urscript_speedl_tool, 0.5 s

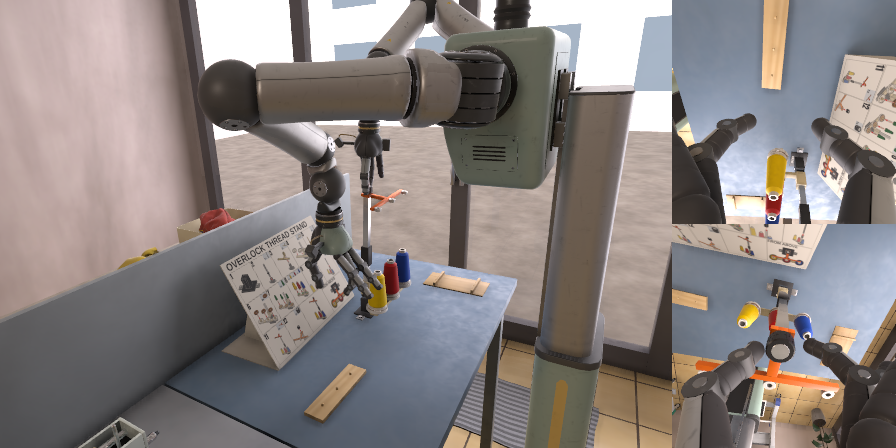R 74 301 1179, -4 100 3, 25 -2 97, 38, tips 0 -29 145, 23 102 129, 0 27 146, -23 98 133. L -28 455 887, 0 100 -1, -86 0 52, 54, tips 0 37 145, 23 -102 129, 0 -35 147, -23 -103 129. Base. Camera 701, -2 33 94, 100 5 0

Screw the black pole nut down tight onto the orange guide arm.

speedl(in_tool([0.002, -0.002, 0.001, 0.01, 0.00, -1.96]), a=5) # right
rq_move(178) # right
set_thumb([0.000, 0.000, 0.000]) # right
set_index([0.000, 0.000, 0.000]) # right
set_middle([0.000, 0.000, 0.000]) # right
set_ring([0.000, 0.000, 0.000]) # right
speedl(in_tool([0.000, 0.000, 0.000, 0.00, 0.00, 0.00]), a=5) # left
rq_move(145) # left
set_thumb([0.000, 0.000, 0.000]) # left
set_index([0.000, 0.000, 0.000]) # left
set_middle([0.000, 0.000, 0.000]) # left
set_ring([0.000, 0.000, 0.000]) # left
set_base([0.000, 0.000, 0.000])
